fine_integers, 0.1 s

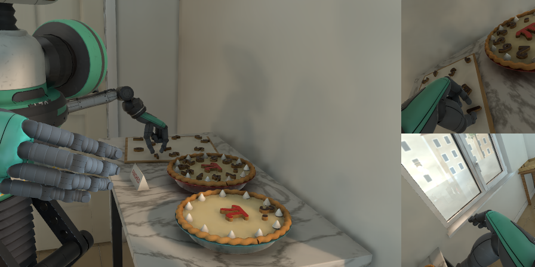R 420 -284 327, 35 85 -39, 93 -35 7, 96, tips 15 -12 123, 21 106 124, 4 106 125, -13 107 122, -28 104 102. L 93 565 37, 8 -10 -99, -72 -69 1, 7, tips 15 -31 124, 16 -62 125, 6 -43 75, -10 -40 66, -22 -39 60. Base. Camera 704 -654 473, -34 90 -27, 93 36 3
41967,-28442,32675,-17999,-13048,-12575,9600,1494,-1202,12307,2112,10564,12424,395,10632,12533,-1255,10667,12163,-2813,10436,10223,9301,56503,3736,28308,-11996,1778,681,1536,-3101,12392,1575,-6226,12494,604,-4338,7454,-999,-3993,6633,-2171,-3878,5999,0,0,0

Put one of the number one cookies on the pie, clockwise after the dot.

41981,-28429,32676,-18000,-13049,-12573,9600,1492,-1200,12307,2112,10562,12425,393,10631,12533,-1256,10666,12164,-2814,10435,10224,9529,56459,3356,28259,-12101,1761,707,1598,-3062,12408,1562,-6246,12494,594,-4336,7476,-1068,-3996,6580,-2155,-3878,6010,-10,12,1
